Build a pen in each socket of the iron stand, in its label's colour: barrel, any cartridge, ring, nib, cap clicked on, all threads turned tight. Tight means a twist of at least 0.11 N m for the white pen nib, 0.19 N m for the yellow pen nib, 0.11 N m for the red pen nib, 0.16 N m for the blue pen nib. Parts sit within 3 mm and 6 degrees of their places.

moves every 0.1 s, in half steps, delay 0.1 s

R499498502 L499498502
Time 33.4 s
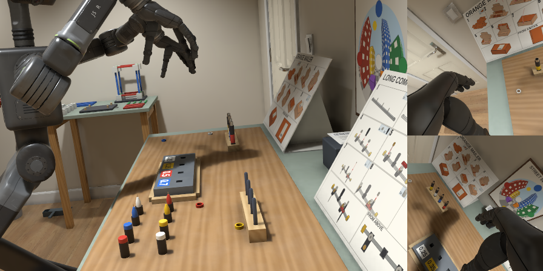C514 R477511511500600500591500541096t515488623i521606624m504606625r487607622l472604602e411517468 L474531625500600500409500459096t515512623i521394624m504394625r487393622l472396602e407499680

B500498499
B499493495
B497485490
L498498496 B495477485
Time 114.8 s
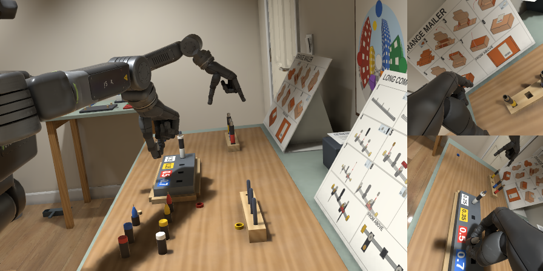C514 R467563485500600500531500595004t515532624i516559625m507545565r490541557l478541552e425517390 L515557603500600500400500500071t516512623i516396624m506456574r490460566l478461560e416527617

R519482572501430498500
R519482572500430500500
R519484572500430500500e553508617
R519484572501430498500e545502629
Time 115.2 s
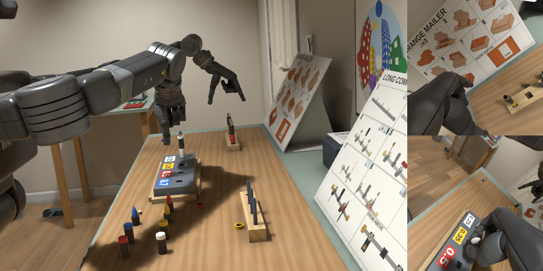C514 R471559501499600500482500598004t515532624i516559625m507545565r490542557l478541552e438522409 L515556603500600500400500500071t516512623i516396624m506456574r490460566l478461560e416527617

R521482570501432498500e534498637
R522482569501434498500e522494651
R518488563501444498500e511488650
R515494555500460497500e497482631
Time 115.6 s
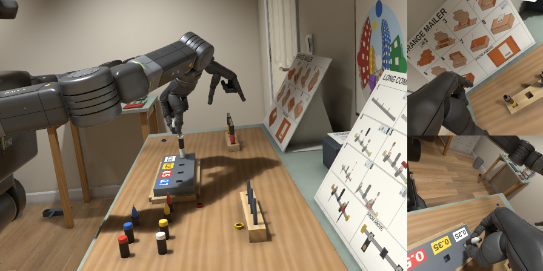C514 R476556516499600501439499579004t515532624i516559625m507545565r490542557l478541552e445521437 L515556603500600500400500500071t516512623i516396624m506456574r490460566l478461560e416527617

R510500539498478499500e490484595
R505498517
R502498501501498498500
hold
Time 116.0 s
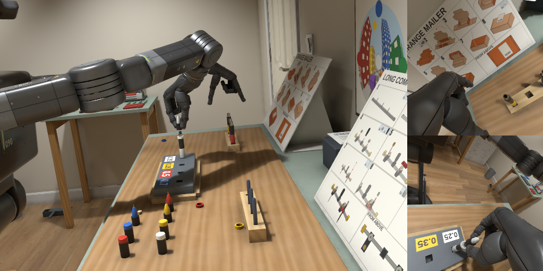C514 R477556523499600500428499570004t515532624i516559625m507545565r490542557l478541552e444519456 L515557603500600500400500500071t516512623i516396624m506456574r490460566l478461560e416527617

hold
hold
Rt502508498i501494498r500501500
hold
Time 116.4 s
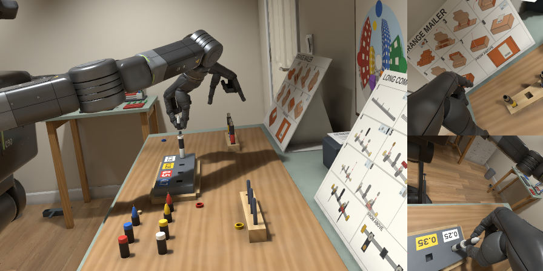C514 R478556523500600500428499569004t515532624i516559625m507545565r490542557l478541552e444519456 L515556603500600500400500500071t516512623i516396624m506456574r490460566l478461560e416527617

R495498496
hold
hold
Rt501506499i501494499
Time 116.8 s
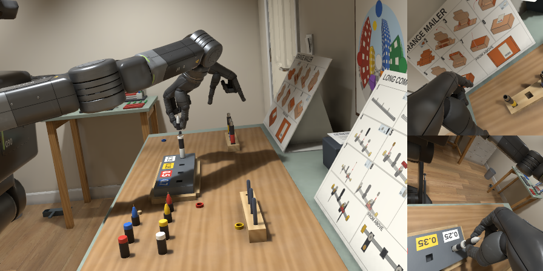C514 R477556523500600500428499569004t516533624i516559625m507545565r490542557l478541552e444519455 L515556603500600500400500500071t516512623i516396624m506456574r490460566l478461560e416527617

Rt500504499i500496499m500499501r500500501l500500501
Rm500499502r500499502l500499502
hold
Rm500500502r500500502l501499502
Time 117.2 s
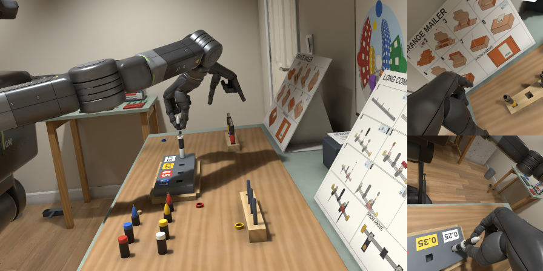C514 R477556523500600500428499569004t516532624i516560626m507544566r490542559l478541553e444519455 L515556603500600500400500500071t516512623i516396624m506456574r490460566l478461560e416527617

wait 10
R497500500
R499502502
R497506500
R497510497
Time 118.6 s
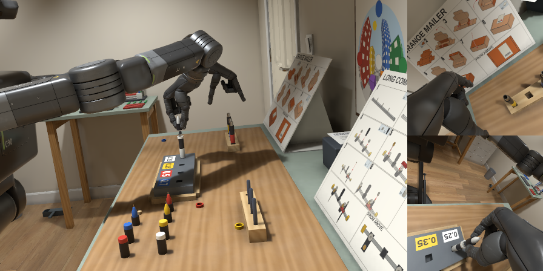C514 R477557523500600500428499569004t516532624i516560626m507544568r490542560l479540555e444519456 L515556603500600500400500500071t516512623i516396624m506456574r490460566l478461560e416527617

R497510497
R497510497
R497510497
R497510497
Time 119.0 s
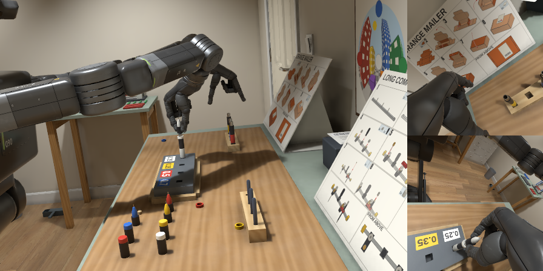C514 R477559523500600500428499569004t516532624i516560626m507544568r490542560l479540555e444520455 L515556603500600500400500500071t516512623i516396624m506456574r490460566l478461560e416527617

R497508497
hold
R497498497
hold
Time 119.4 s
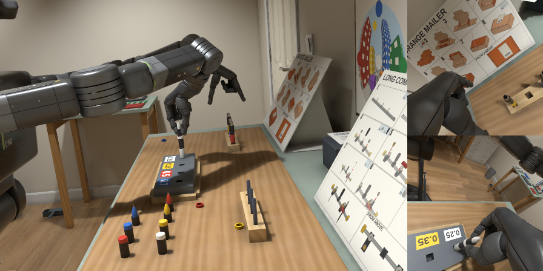C514 R477561523500600501428499569004t516532624i516559625m507544568r490542560l479540555e444521455 L515556603500600500400500500071t516512623i516396624m506456574r490460566l478461560e416527617

hold
hold
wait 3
R498500499498538499500
R500500497498576499500
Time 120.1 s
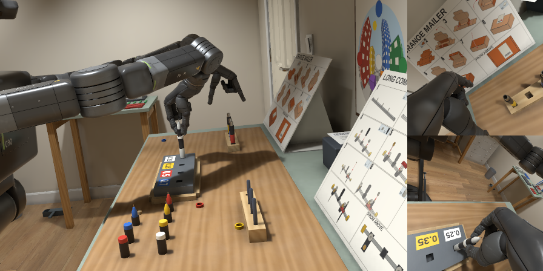C514 R477561523500600500430500571004t516532624i516559625m507544568r490542560l479540555e444521455 L515556603500600500400500500071t516512623i516396624m506456574r490460566l478461560e416527617

R499500492500598500500t500506499i501494499e500488385
R498500493501604498500t501507498i501493498m500500499r500500499l500500499e492464401
R497498497501606498500t501509498i501492498m500500498r500500498l500501498e481436421
R497498500503598500500t502510497i501491497m500500497r500501497
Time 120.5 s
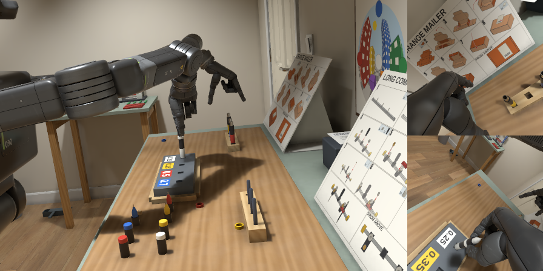C514 R478561523500600499490501599004t514533624i516559626m507544567r490542560l479540554e444518435 L515556602500600500400500500071t516512623i516396624m506456574r490460566l478461560e416527617

R498498499503588500500t503511497i502490497l500501498e472414477
R498500496503584500500t503510497i501491497m500501498r500501498l500501498
R498498496500584500500t503506498i501495498
R497498497502584501500t503507498i501493498
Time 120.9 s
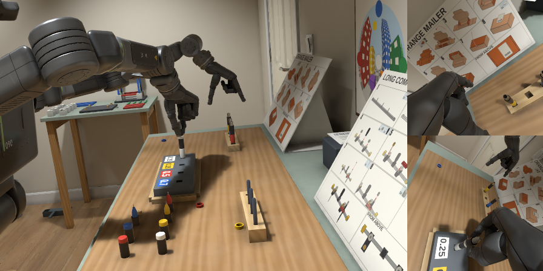C514 R478561523500600500550500587004t514533624i516559626m507545564r490543557l478542551e439501429 L515557603500600500400500500071t516512623i516396624m506456574r490460566l478461560e416528617

R497500497500584500500t502508498i501492498
R497500497500588500500t502507498i501493498e489468552
R497498497500594500500t502509498i501492498e506502553
R497500497503604500500t502510497i501490497
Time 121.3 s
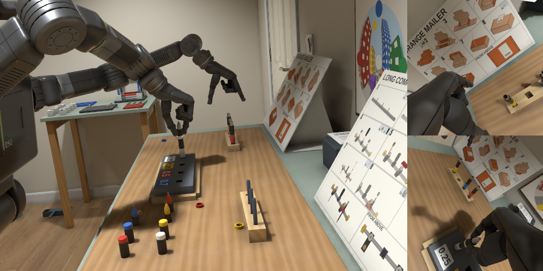C514 R477561522500600499590501543004t515533624i516559626m507545564r490543557l478542551e433486438 L514556603500600500400500500071t516512623i516396624m506456574r490460566l478461560e416527617

R498500499501614498500t503511497m500500499e510522587
R496498502500622500500i502489496e527564588
R494500501500624500500e540608588
R494500498500624503500r500500499e527608591
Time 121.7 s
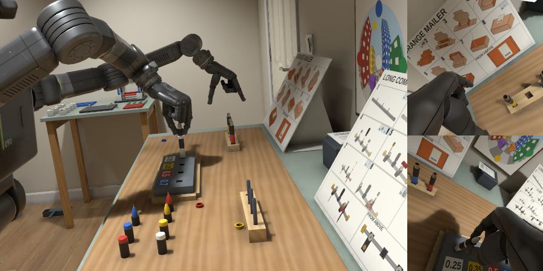C514 R478561523501600501594499466004t515533624i516558626m507545563r490543557l478542551e436492453 L515556603500600500400500500071t516512623i516396624m506456574r490460566l478461560e416527617

R494500495500622503500
R493500497499592502500
R491500498499544502500
Ri501491497
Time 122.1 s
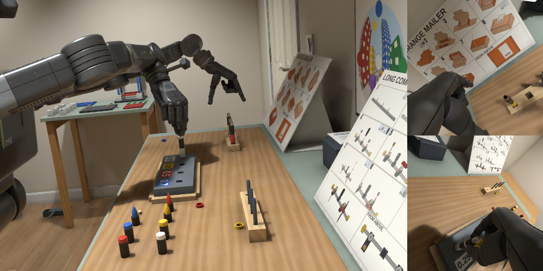C514 R477561523501600500548499412004t515533624i516558625m507545563r490543556l478542551e437507470 L515557603500600500400500500071t516512623i516396624m506456574r490460566l478461560e416527617

Rt502507498i500494498
Rt502505499i500496499m500500501r500500501l501499501
Rm500499502r500499502l501499502
Rm500499503r500499502
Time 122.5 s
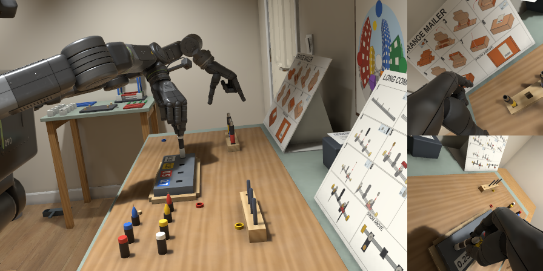C514 R477561522500600500547500412004t516533624i516559626m507545563r490543557l479541551e437508471 L515556603500600500400500500071t516512623i516396624m506456574r490460566l478461560e416527617

hold
R498498499500496500500t500502499i500498499m500501500
R500498500500490500500t500499500i500499500m500500498r500501499l500500499
R502500501500462500500i500501500m500500498
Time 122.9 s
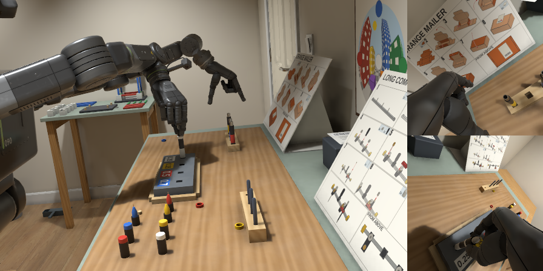C514 R477561523500600500549500413005t516533624i516560626m507545565r490542558l479541553e437508471 L515556603500600500400500500071t516512623i516396624m506456574r490460566l478461560e416527617

R500500500500420500500t500498500i500502500m500500499
R497498497502390501500t501498500i500503500e524496404
R497496495503382500500t500497500i499503500e525512386
R498496496503382500500i499504500m500500502r500499501l500500502e522534389
